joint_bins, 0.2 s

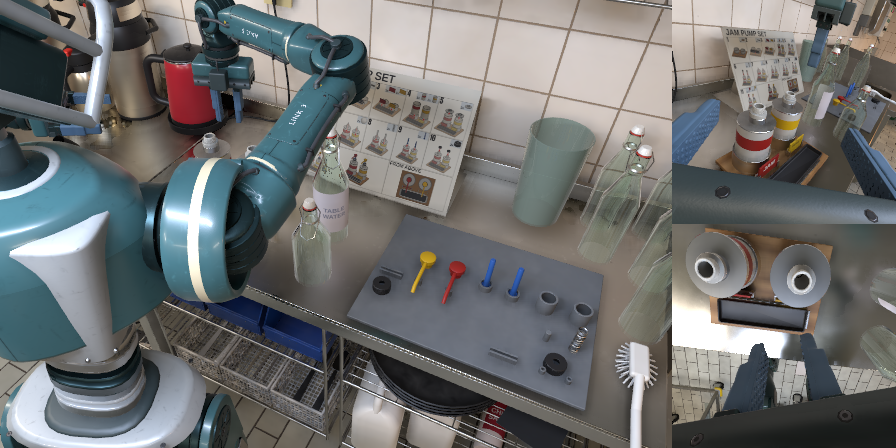R joints 109 27 -99 84 -72 90 58, 503 -110 278, -1 3 -100, -3 -100 -3, 30. L joints 67 66 -76 98 -12 45 -94, 498 167 273, 24 -97 -10, -97 -24 -1, 110. Torso joints 507. Base. Camera -400 -401 819, 73 6 -68, 7 -100 0

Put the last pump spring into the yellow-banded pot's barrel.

136 165 129 169 129 130 146 70 128 128 128 128 128 128 128 255 128 128 128 128
